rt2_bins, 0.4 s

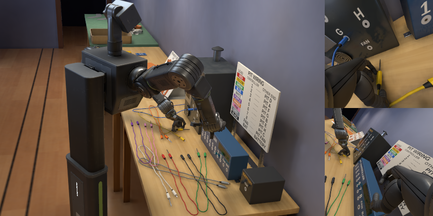R 300 -402 246, 31 14 -94, 85 40 34, 13, tips 14 22 91, 14 58 91, 6 37 62, -9 34 56, -18 33 50. L 532 19 0, -1 -9 -100, -100 3 1, 26, tips 13 -12 91, 13 -65 91, 5 -37 60, -8 -34 54, -18 -33 49. Base. Camera -834 -1218 994, 64 65 -42, 73 -68 5

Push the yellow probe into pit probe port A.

0 128 128 128 128 128 128 213 128 128 128 128 128 128 128 128 128 128 128 128 128 128 128 128 128 128 128 128 128 138 129 132 132 128 123 133 128 128 130 128 128 128 128 128 128 128 128 128
